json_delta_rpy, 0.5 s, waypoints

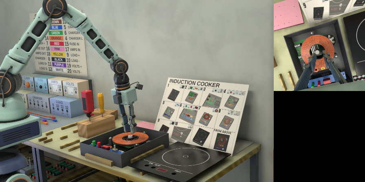R 433 -270 98, 13 0 -99, -3 -100 0, 28. Base. Camera -723 -1419 613, 71 67 -21, 67 -74 -7

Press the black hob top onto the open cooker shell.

{"arm": {"position": {"x": -71.6, "y": -83.7, "z": 19.7}, "rotation": {"roll": 7.2, "pitch": -2.9, "yaw": -34.6}, "grip": 0.08}, "base": {"forward": 0.0, "left": -0.3, "turn_left": 0.0}}
